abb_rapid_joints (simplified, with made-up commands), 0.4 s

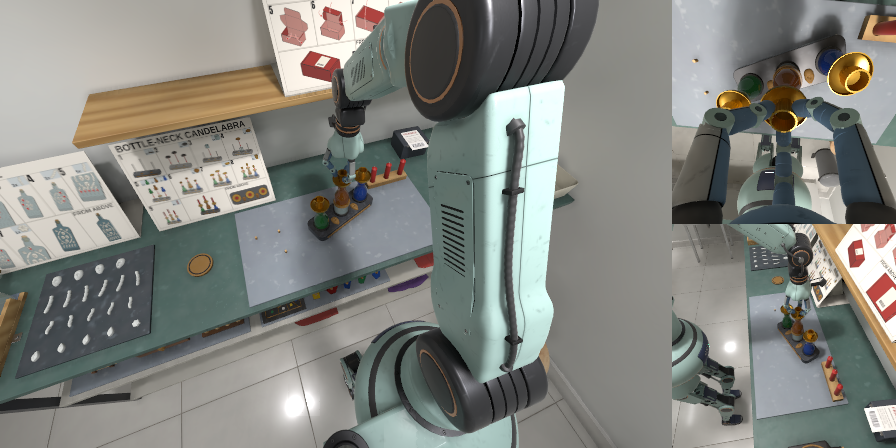R joints 3 25 97 4 51 111, 513 -10 223, 3 5 -100, -44 -90 -6, 22, tips 0 -19 146, 17 8 146, -17 9 146. Torso joints 306. Base. Head -20 57. Camera 36 186 746, 51 -19 -84, -35 -94 0
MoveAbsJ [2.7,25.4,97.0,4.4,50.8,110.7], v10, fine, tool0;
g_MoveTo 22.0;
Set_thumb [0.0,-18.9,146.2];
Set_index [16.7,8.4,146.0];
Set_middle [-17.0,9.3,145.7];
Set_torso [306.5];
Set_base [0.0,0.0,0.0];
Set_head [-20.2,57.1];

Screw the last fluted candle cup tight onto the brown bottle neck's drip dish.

MoveAbsJ [2.7,25.4,97.0,4.5,50.7,111.0], v10, fine, tool0;
g_MoveTo 25.1;
Set_thumb [0.0,-22.3,146.3];
Set_index [19.2,10.0,146.2];
Set_middle [-19.0,10.8,145.9];
